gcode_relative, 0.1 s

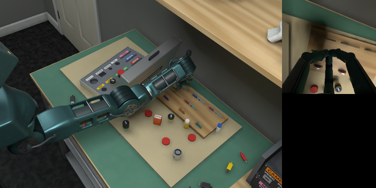R 759 60 953, 32 5 -95, -11 -99 -9, 0, tips 0 -8 152, 6 4 152, -8 5 152. Base. Camera 92 -593 1900, 38 55 -75, 83 -55 1

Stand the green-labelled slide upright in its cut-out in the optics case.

G91 G1 X5.7 Y0.2 Z14.6 A-3.1 B-3.7 C5.3 S0.0
